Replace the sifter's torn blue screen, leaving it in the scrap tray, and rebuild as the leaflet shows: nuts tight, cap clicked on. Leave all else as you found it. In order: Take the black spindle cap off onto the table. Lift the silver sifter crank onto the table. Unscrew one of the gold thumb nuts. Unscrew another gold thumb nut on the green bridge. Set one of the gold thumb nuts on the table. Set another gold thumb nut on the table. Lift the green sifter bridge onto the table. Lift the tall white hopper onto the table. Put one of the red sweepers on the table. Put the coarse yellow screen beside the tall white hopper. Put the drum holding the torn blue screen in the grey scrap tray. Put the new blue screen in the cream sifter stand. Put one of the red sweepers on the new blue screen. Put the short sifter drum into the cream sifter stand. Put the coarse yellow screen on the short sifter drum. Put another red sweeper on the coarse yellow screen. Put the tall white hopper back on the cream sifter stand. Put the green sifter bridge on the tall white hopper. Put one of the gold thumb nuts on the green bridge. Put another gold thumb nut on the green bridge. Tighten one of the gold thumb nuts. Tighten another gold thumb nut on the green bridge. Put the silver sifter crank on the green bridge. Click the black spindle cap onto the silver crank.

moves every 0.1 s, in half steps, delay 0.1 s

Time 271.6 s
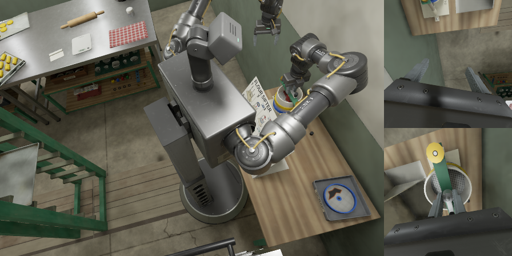C560 R587741418500600500598500521023e592647361 L561715478500600500401500512089e503621492

hold
R498502498
hold
R498502498500500500517
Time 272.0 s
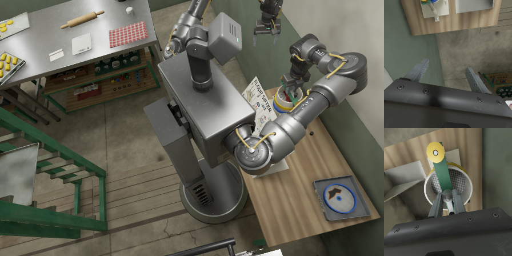C560 R587742418500600500598500521023e593647361 L561715477500600500401500512089e503621492

hold
hold
hold
hold
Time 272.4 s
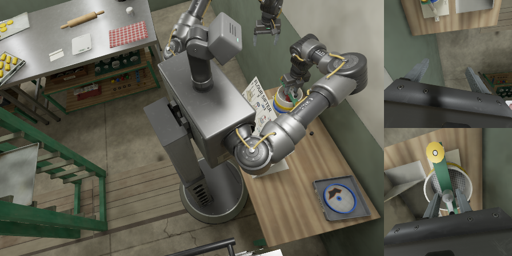C560 R587742418500600500598500521040e593647361 L561715477500600500401500512089e503621492

hold
R496488498
R498466498e492476503
R501440492
R507424483
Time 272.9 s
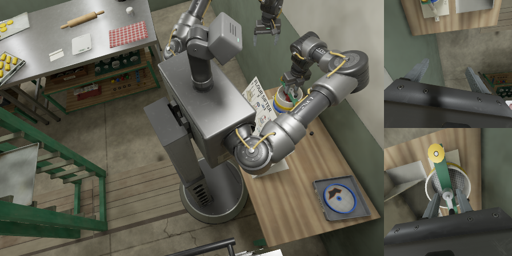C560 R587738418500600500598500521040e592645361 L561715478500600500401500512089e503621492

R519426466500500500496
R538444447
R553474430
R562504417
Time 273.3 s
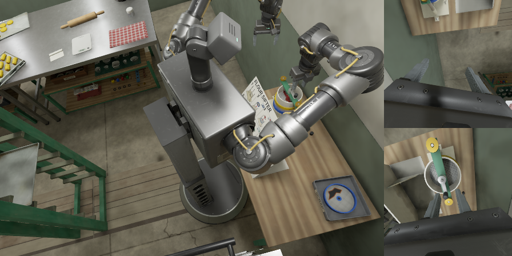C560 R592725411500600500598500521036e594635353 L561715478500600500401500512089e503621492

R563532413e537516437
R560552417
R554566426
R549578436500498500500
